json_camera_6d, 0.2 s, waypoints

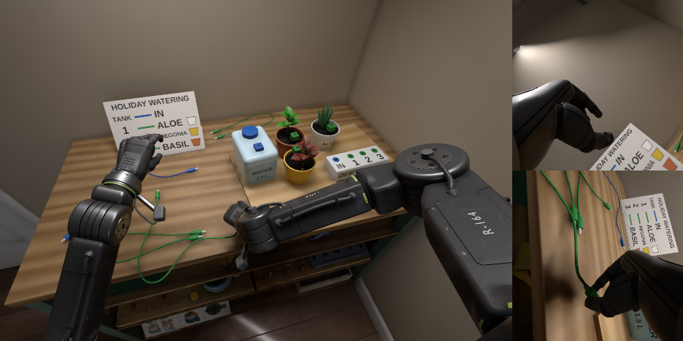R -37 149 637, 22 40 89, -80 -44 40, 2, tips 12 29 105, 13 51 106, 6 37 56, -8 34 50, -18 33 46. L -220 -51 531, 2 -27 96, -19 95 27, 14, tips 13 -21 105, 13 -58 105, 6 -37 62, -8 -33 55, -18 -34 49. Base. Head -1 47. Camera 609, 0 -67 -74
{"right": {"position": [-0.037, 0.149, 0.637], "rotation": [-0.555, 0.801, -0.223, -0.802, -0.445, 0.399], "gripper": 0.002, "thumb": [0.012, 0.029, 0.105], "index": [0.013, 0.051, 0.106], "middle": [0.006, 0.037, 0.056], "ring": [-0.008, 0.034, 0.050], "little": [-0.018, 0.033, 0.046]}, "left": {"position": [-0.220, -0.051, 0.531], "rotation": [0.982, 0.188, 0.028, -0.189, 0.945, 0.266], "gripper": 0.014, "thumb": [0.013, -0.021, 0.105], "index": [0.013, -0.058, 0.105], "middle": [0.006, -0.037, 0.062], "ring": [-0.008, -0.033, 0.055], "little": [-0.018, -0.034, 0.049]}, "base": [0.000, 0.000, 0.000], "head": [-0.018, 0.829]}

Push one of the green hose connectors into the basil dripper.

{"right": {"position": [-0.037, 0.137, 0.623], "rotation": [-0.554, 0.802, -0.223, -0.802, -0.443, 0.401], "gripper": 0.000, "thumb": [0.013, 0.033, 0.103], "index": [0.014, 0.045, 0.104], "middle": [0.006, 0.037, 0.056], "ring": [-0.008, 0.035, 0.049], "little": [-0.018, 0.034, 0.045]}, "left": {"position": [-0.221, -0.051, 0.531], "rotation": [0.982, 0.189, 0.029, -0.189, 0.945, 0.266], "gripper": 0.014, "thumb": [0.013, -0.021, 0.105], "index": [0.013, -0.059, 0.106], "middle": [0.006, -0.037, 0.061], "ring": [-0.008, -0.033, 0.055], "little": [-0.018, -0.034, 0.049]}, "base": [0.000, 0.000, 0.000], "head": [-0.018, 0.829]}
